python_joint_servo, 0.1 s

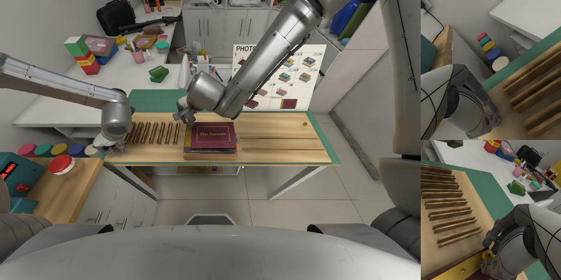R joints 123 29 -128 126 32 -37 125, 508 88 113, 0 -1 -100, 82 57 0, 17, tips 16 33 134, 26 68 135, 6 65 134, -11 47 60. L joints 98 70 -123 122 -108 83 -18, 431 386 24, 0 0 -100, 0 -100 0, 0, tips 17 -42 133, 18 -61 134, 7 -47 79, -11 -44 69. Torso joints 617. Base. Head 0 55. Camera 126 1 537, 57 0 -82, 0 -100 0
right.servo_j([2.141, 0.499, -2.226, 2.199, 0.551, -0.652, 2.174])
right.gripper.move(0.017)
right.move_thumb(0.016, 0.033, 0.134)
right.move_index(0.026, 0.068, 0.135)
right.move_middle(0.006, 0.065, 0.134)
right.move_ring(-0.011, 0.047, 0.060)
left.servo_j([1.704, 1.226, -2.155, 2.125, -1.887, 1.448, -0.314])
left.gripper.move(0.000)
left.move_thumb(0.017, -0.042, 0.133)
left.move_index(0.018, -0.061, 0.134)
left.move_middle(0.007, -0.047, 0.079)
left.move_ring(-0.011, -0.044, 0.069)
torso.move(0.617)
base.move(0.000, 0.000, 0.000)
head.move(0.000, 0.959)

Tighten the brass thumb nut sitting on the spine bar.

right.servo_j([2.059, 0.597, -2.245, 2.061, 0.314, -0.204, 1.795])
right.move_thumb(0.016, 0.033, 0.133)
right.move_ring(-0.011, 0.046, 0.062)
left.servo_j([1.693, 1.219, -2.157, 2.119, -1.891, 1.443, -0.312])
left.gripper.move(0.003)
left.move_thumb(0.017, -0.037, 0.134)
left.move_index(0.017, -0.066, 0.135)
head.move(-0.001, 0.958)
